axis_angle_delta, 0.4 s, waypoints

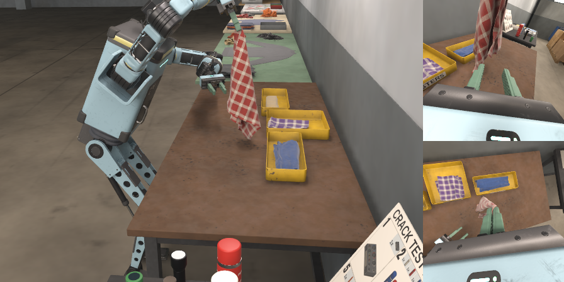R 514 -218 480, 40 -28 -87, -2 -96 29, 2. L 423 -72 187, 41 -88 -24, -91 -42 -1, 40. Base. Camera 617 -1960 701, -11 92 -37, 99 12 -1

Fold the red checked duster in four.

right position: 0.0 0.0 0.0; rotation: -0.11 -0.18 0.98 0.6; gripper: 0.0
left position: 0.7 -3.1 -1.1; rotation: -0.10 -0.07 0.99 13.4; gripper: 3.0
base: 0.0 0.0 0.0
